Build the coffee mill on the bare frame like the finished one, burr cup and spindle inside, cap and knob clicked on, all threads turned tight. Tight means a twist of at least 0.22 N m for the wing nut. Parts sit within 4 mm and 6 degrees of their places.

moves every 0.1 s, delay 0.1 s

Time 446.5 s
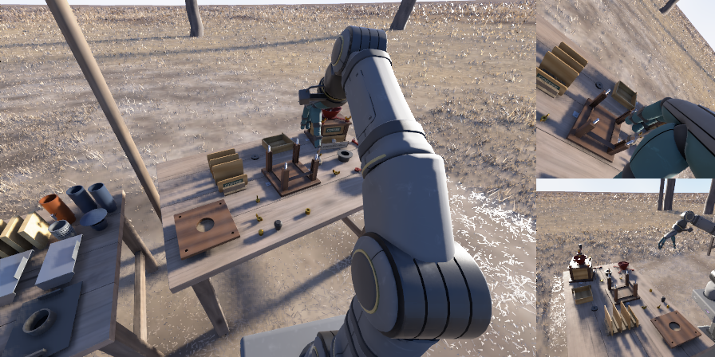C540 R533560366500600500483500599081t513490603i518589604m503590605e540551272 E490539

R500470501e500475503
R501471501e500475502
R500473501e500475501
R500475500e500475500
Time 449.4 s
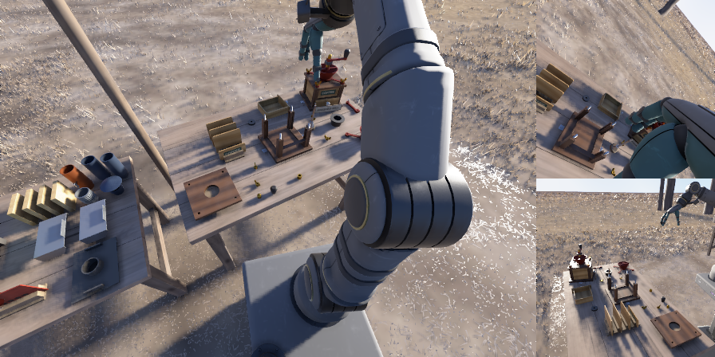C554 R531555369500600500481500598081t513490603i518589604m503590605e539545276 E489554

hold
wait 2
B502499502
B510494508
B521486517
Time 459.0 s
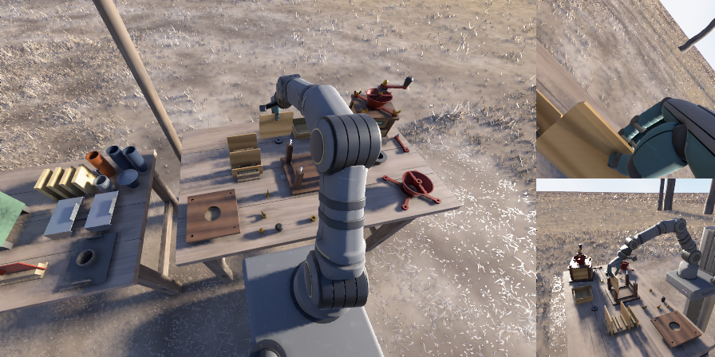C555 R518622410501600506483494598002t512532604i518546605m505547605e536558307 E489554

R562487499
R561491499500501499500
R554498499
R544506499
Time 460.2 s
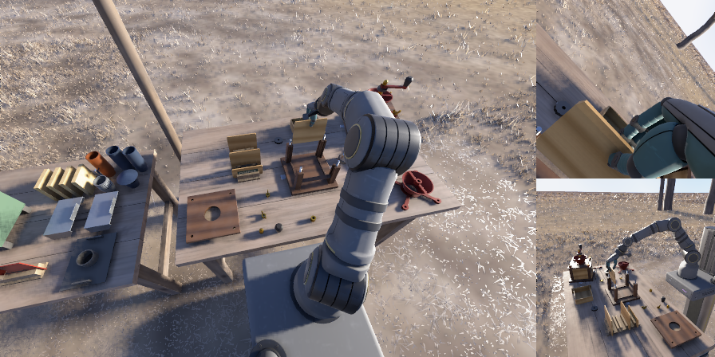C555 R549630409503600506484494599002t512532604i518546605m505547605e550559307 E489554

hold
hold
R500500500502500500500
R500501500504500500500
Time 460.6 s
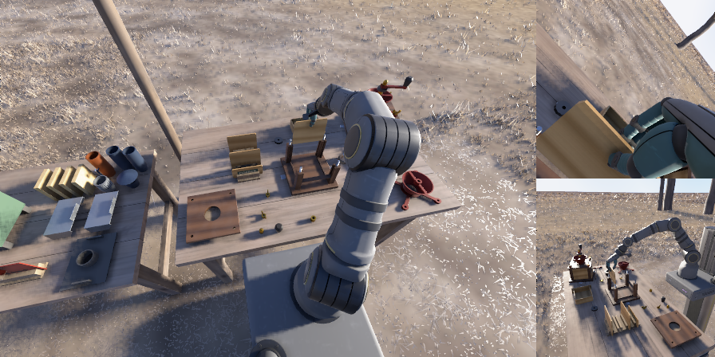C555 R549630409503600506484494599002t512532604i518546605m505547605e550559307 E489554

R500501500505500500500
R501501500505499500500
R501501500504499501500
hold
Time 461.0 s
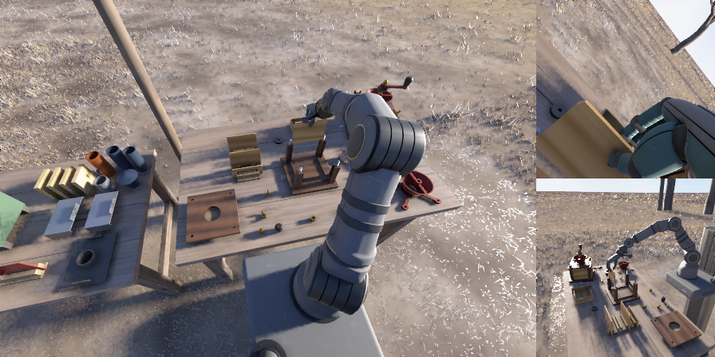C555 R549631409503599512483489598002t512532604i518546605m505547605e551558306 E489554

hold
hold
hold
hold
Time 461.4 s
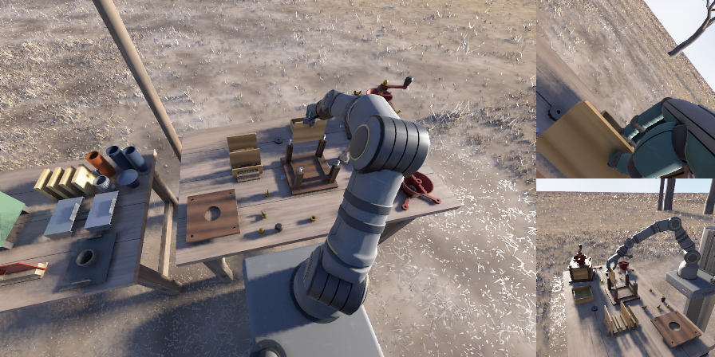C555 R549631409502599513483487598002t512532604i518546605m505547605e552558305 E489554

R500500500
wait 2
R500500500
R500501500501500500500
R500505500
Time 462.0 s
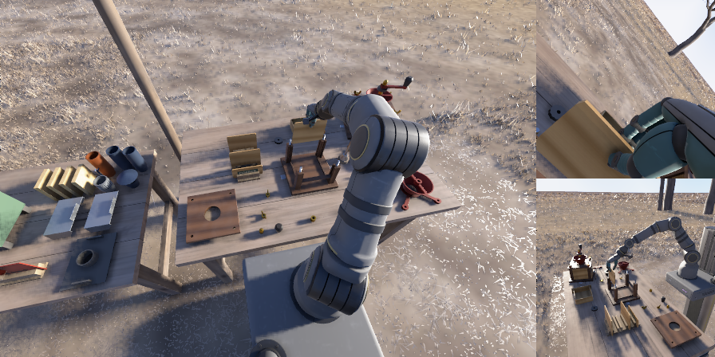C555 R549631409502599513483487598002t512532604i518546605m505547605e552558305 E489554

R500507500
R500506500
hold
hold
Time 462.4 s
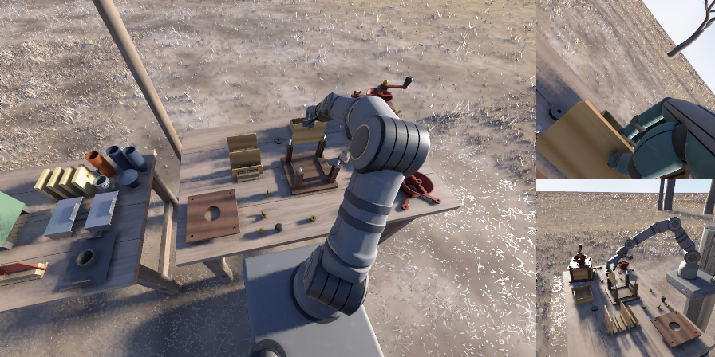C555 R549633409502599514483486598002t512532604i518546605m505547605e553558306 E489554

hold
R500514500
R500528500
R501541500
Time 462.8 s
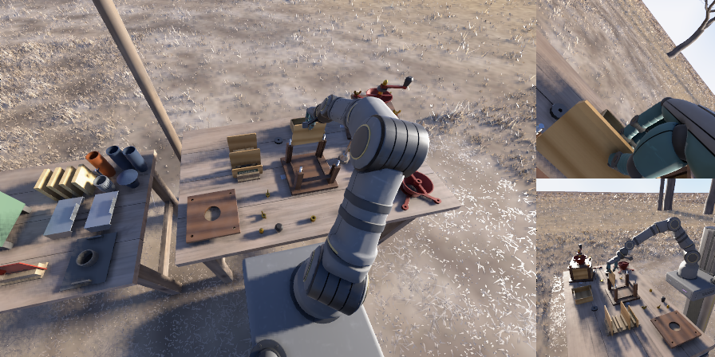C555 R549636409502599514483486598002t512532604i518546605m505547605e553559306 E489554

R501544500
R501544500
R500542500
R500534500
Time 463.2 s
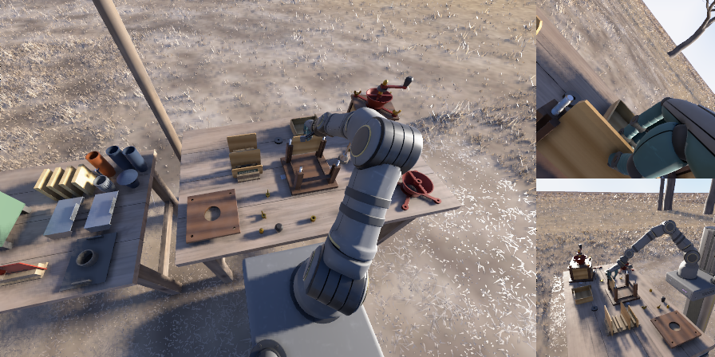C555 R549651409502599514483486598002t512532604i518546605m505547605e556564311 E489554

R500525500
R500513500
hold
hold
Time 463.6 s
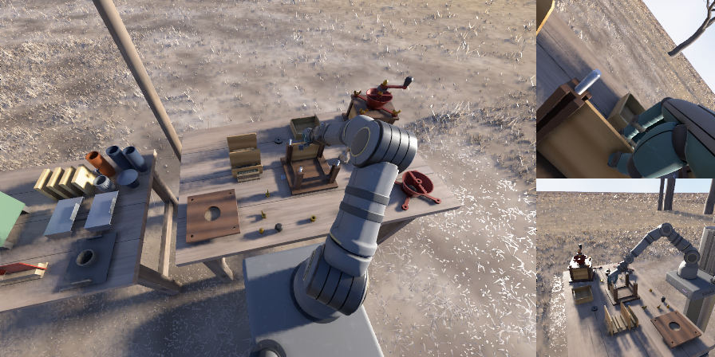C555 R549659409502599514483486598002t512532604i518546605m505547605e559569315 E489554

hold
Rt500501500i500498499m499500500
Rt500499500i500499500m500499500
Ri500501500m500501500
R501498500t500499500i500502500m501502500
R501487500t500498500i500503500m500503500
R499474500t500497500i500503500m500503500
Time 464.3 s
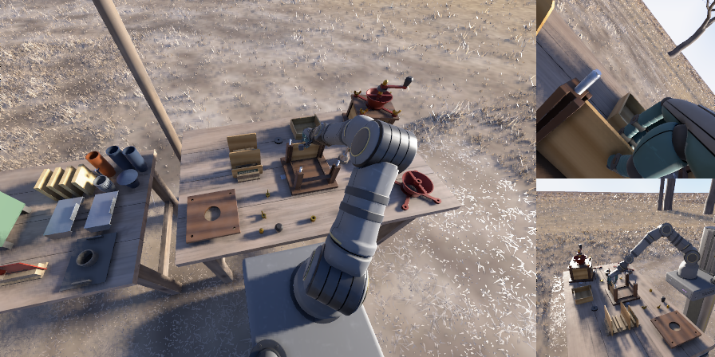C555 R549659409502599514483486598006t512530604i519548605m505548606e559569315 E489554

R493465499t500492500i500508500m500508500
R485464498499500500500t501494500i499507500m499507500
R470468495498500500500t501495500
R457473494498499501500
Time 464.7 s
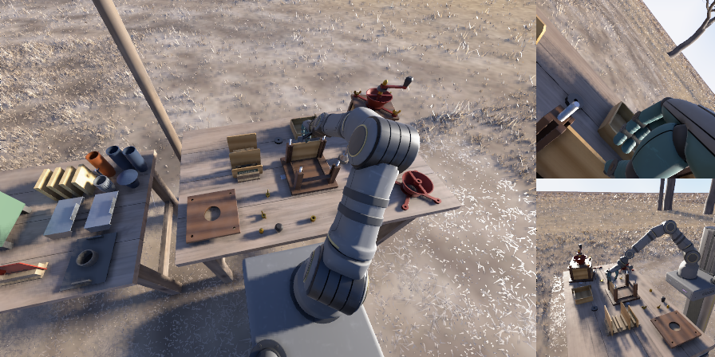C555 R546648409502599514483487598019t512524604i518555605m504556606e555563311 E489554

R446480492498499501500i500501500
R441487491498499501500
R439493490498500500500
R438498490498500500500
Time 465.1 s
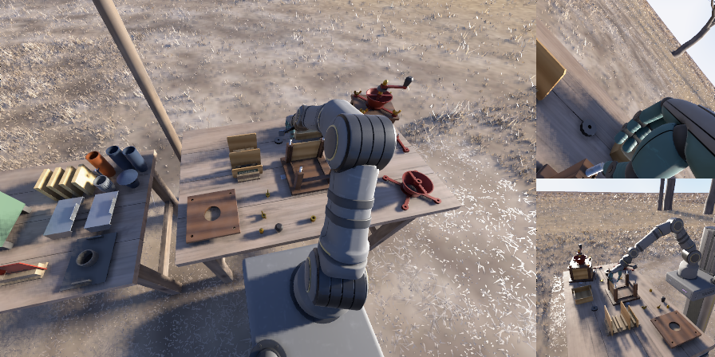C555 R524641405501599511483489598022t513522604i518556606m504557606e538558307 E489554

R439501490498499500500
R438504491498499501500
R439508491498499501500
R439511491498499501500
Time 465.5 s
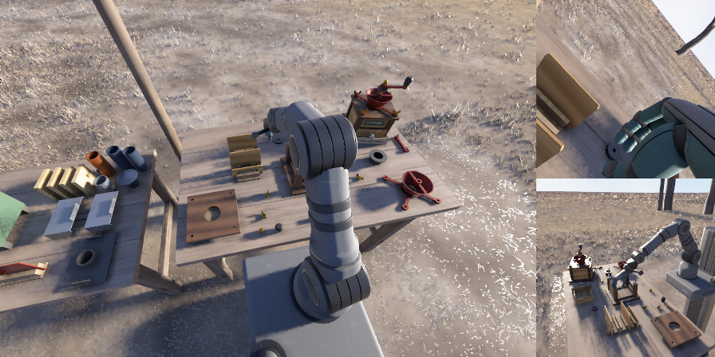C555 R503642402500600508482492598022t513522604i518557606m504557606e524559306 E489554

R443516491498499500500
R449520492498500501500
R465524494
R480524496499500500500
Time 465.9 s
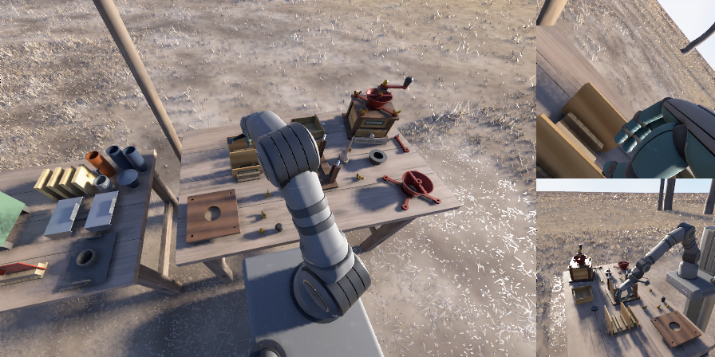C555 R485649399499600506482494598022t513522604i518557606m504557606e512564306 E489554

R493516499
R498508500
hold
hold
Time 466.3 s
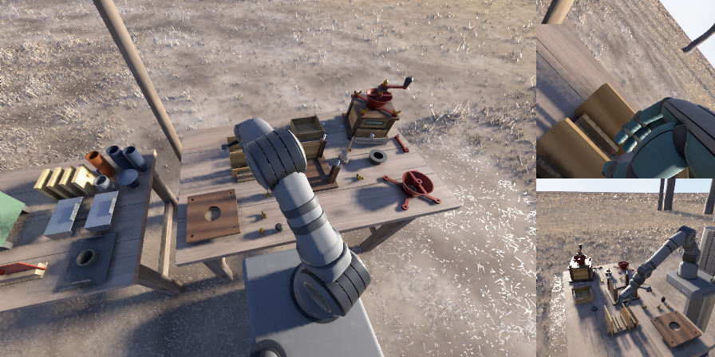C555 R482653399500600506481494598022t513522604i518557606m504557606e510566307 E489554

hold
R502509500500500501500
R502517500500499501500
R502523499
R501520499
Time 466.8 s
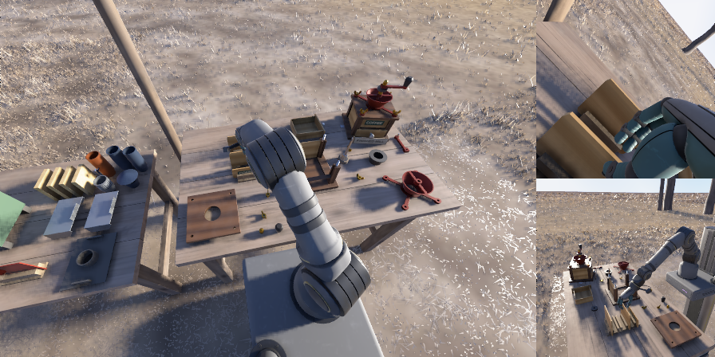C555 R483657399499600506481494598022t513522604i518557606m504557606e510567308 E489554

R501514500
hold
hold
hold
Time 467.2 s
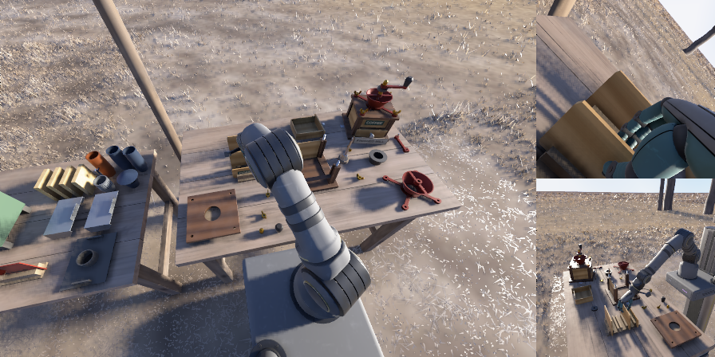C555 R483661399499600506481494598022t513522604i518557606m504557606e509570310 E489554

Rt500506501i500495500m500494500
Rt501510501i500489500m500490500
Rt501510500m500491499
hold
hold
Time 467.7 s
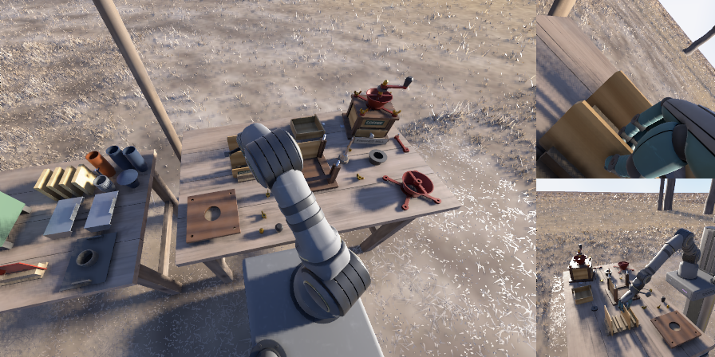C555 R483661399499600506481494598005t514531605i518548606m504548606e509570310 E489554

Rt500504499i499497499
Rt499505498i499496498m500498500
Rt499507498i499494498m499497500
Rt499508497i500494497
Rt499509497i500493497m499496499
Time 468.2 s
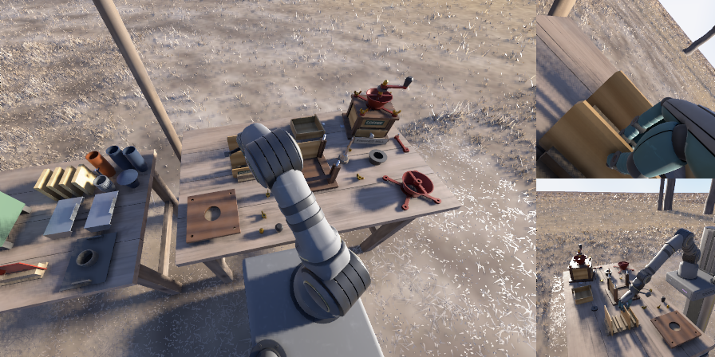C555 R483661399499600506481494598003t513532605i517546605m503547606e509570310 E489554

Rt500511497i500493497m500497498
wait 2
R501490500
R501480500
R501474500
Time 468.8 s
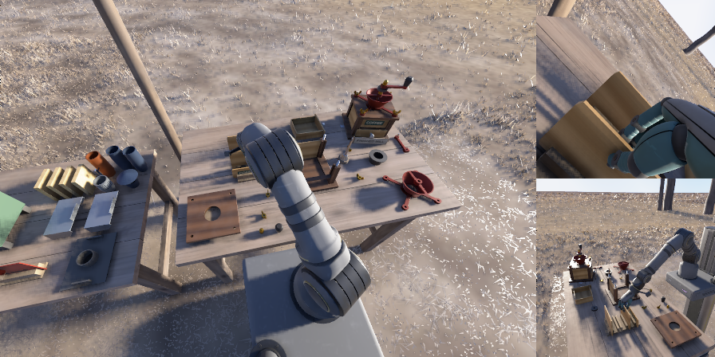C555 R483660399499600506481494598002t512532605i518546605m502547605e509569310 E489554

R501475500
R501483500
hold
hold
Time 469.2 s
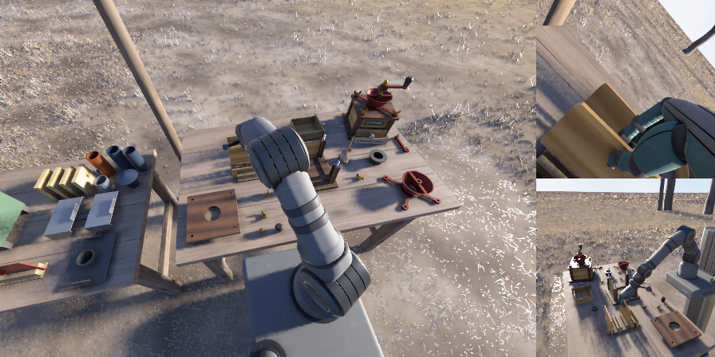C555 R483652399499600506481494598002t512532605i518546605m502547605e511566307 E489554

hold
R503487500500506500500
R508474500499512500500
R516464499499518500500
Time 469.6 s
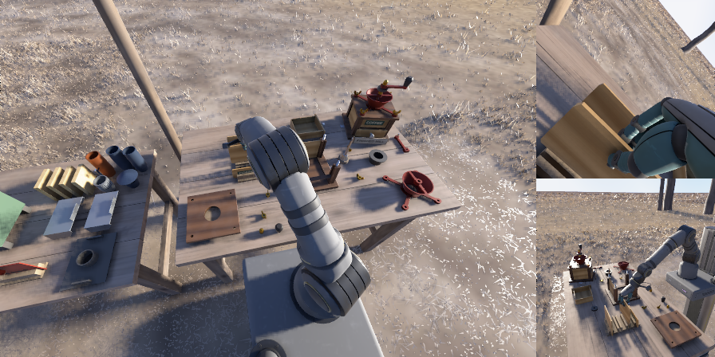C555 R484648399499600505486494599002t512532605i518546605m502547605e510565305 E489554

R525462499499520500500
R533464499500522500500
R538468499500522500500
R542472499499522500500
